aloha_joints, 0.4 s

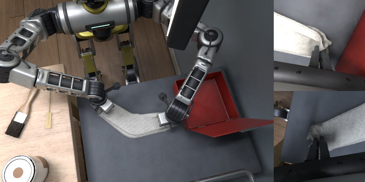R joints 123 19 -126 110 -67 58 -51, 390 -61 16, 3 2 -100, 81 58 4, 6. L joints 100 37 -104 82 99 -83 46, 517 202 17, 1 0 -100, -3 100 0, 5. Torso joints 241. Base. Camera 650 13 943, -31 9 -95, 22 97 2
[1.754, 0.646, -1.821, 1.439, 1.728, -1.451, 0.800, 0.04, 2.149, 0.330, -2.196, 1.918, -1.162, 1.021, -0.885, 0.05, 0.241, 0.000, 0.000, 0.000]

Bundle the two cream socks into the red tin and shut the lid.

[1.807, 0.614, -1.812, 1.420, 1.773, -1.499, 0.811, 0.04, 2.166, 0.321, -2.137, 1.836, -1.074, 1.124, -0.953, 0.00, 0.241, 0.000, 0.000, 0.000]
